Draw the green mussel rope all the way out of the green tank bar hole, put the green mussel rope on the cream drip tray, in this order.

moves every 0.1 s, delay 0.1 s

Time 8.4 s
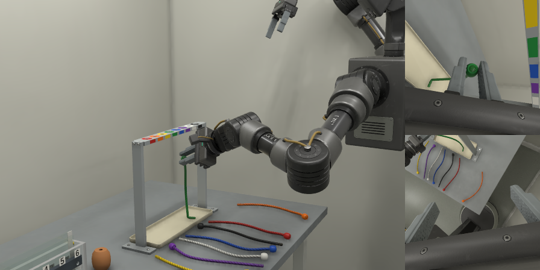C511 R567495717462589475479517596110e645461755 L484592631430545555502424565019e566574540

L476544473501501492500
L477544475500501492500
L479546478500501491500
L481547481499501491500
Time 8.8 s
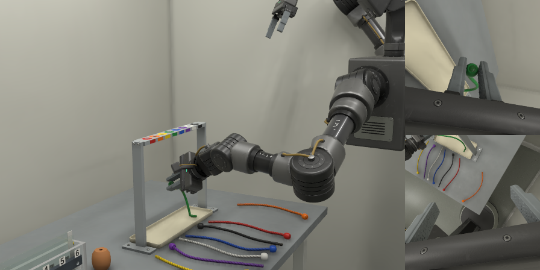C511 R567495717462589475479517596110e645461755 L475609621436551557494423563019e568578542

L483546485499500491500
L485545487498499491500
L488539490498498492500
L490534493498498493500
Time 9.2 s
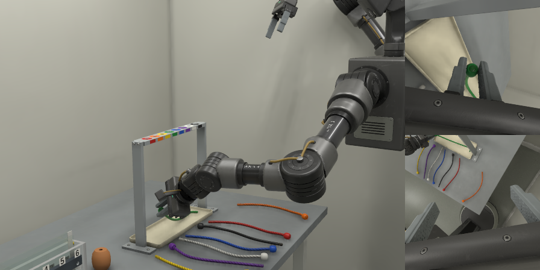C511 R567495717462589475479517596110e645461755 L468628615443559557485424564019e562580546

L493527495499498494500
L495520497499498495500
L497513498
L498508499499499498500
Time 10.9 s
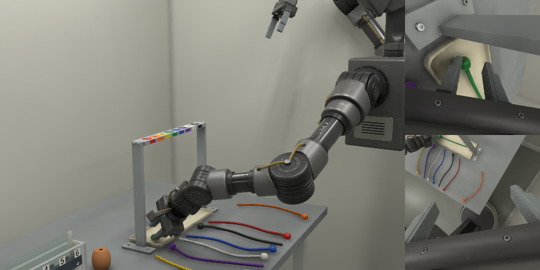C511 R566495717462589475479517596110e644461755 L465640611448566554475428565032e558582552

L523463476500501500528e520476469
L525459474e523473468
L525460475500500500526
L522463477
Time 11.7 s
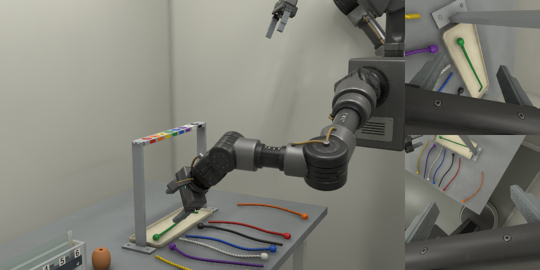C511 R567495717462589475479517596110e645462755 L481614594448566554475428565080e574568533

hold
hold
hold
hold
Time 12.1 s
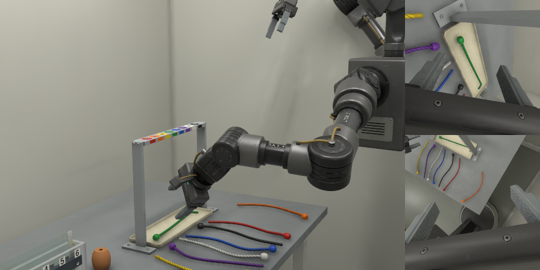C511 R567495717462589475479517596110e645462755 L482612593448566554475428565080e575568532

hold
hold
hold
hold
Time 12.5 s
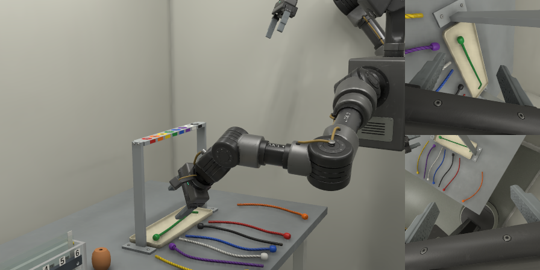C511 R567495717462589475479517596110e645462755 L482612593448566554475428565080e575568532

hold
hold
hold
hold
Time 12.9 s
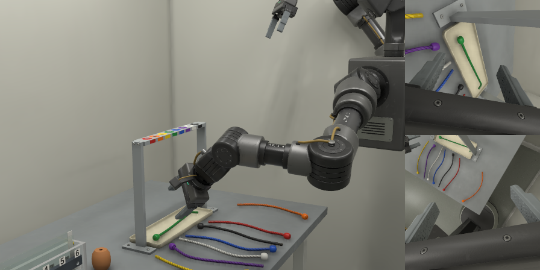C511 R567495717462589475479517596110e645462755 L482612593448566554475428565080e575568532

done
